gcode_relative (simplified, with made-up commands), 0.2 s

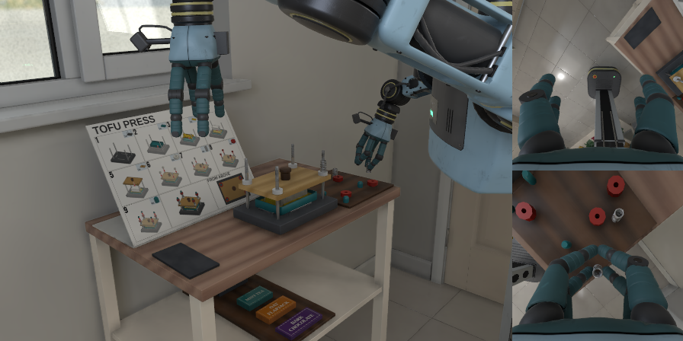R 168 -611 63, 38 7 -92, 18 -98 0, 0, tips 19 -6 130, 19 7 131, -19 14 131, -19 -14 132. L 495 86 347, 0 0 -100, 0 -100 0, 112, tips 19 66 131, 19 -66 131, -19 -66 131, -19 66 131. Base. Camera 335 778 489, 11 -95 -31, -99 -10 -3

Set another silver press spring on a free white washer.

T1 G91 G1 X24.9 Y17.3 Z26.1 A-0.1 B0.1 C-7.9 S0.0
